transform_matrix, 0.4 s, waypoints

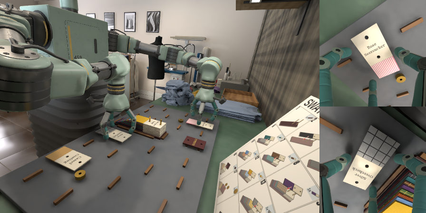R 337 -78 35, 0 0 -100, 0 100 0, 91, tips 0 -54 147, 46 27 146, -46 27 146. L 606 217 50, 0 0 -100, 0 -100 0, 92, tips 0 54 147, 46 -27 147, -47 -27 147. Base. Camera 693 -482 330, -39 86 -34, 90 44 8
right matrix: -1.000 0.001 -0.002 0.337 0.001 1.000 -0.002 -0.078 0.002 -0.002 -1.000 0.035; gripper: 0.091; thumb: 0.000 -0.054 0.147; index: 0.046 0.027 0.146; middle: -0.046 0.027 0.146
left matrix: 1.000 -0.001 -0.001 0.606 -0.001 -1.000 0.000 0.217 -0.001 0.000 -1.000 0.050; gripper: 0.092; thumb: 0.000 0.054 0.147; index: 0.046 -0.027 0.147; middle: -0.047 -0.027 0.147
base: 0.000 0.000 0.000

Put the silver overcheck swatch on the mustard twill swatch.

right matrix: -1.000 0.000 -0.001 0.337 0.000 1.000 -0.003 -0.078 0.001 -0.003 -1.000 0.029; gripper: 0.081; thumb: 0.000 -0.046 0.147; index: 0.039 0.022 0.146; middle: -0.038 0.022 0.146
left matrix: 1.000 -0.001 -0.001 0.606 -0.001 -1.000 0.001 0.217 -0.001 -0.001 -1.000 0.050; gripper: 0.093; thumb: 0.000 0.055 0.147; index: 0.047 -0.027 0.147; middle: -0.047 -0.028 0.147
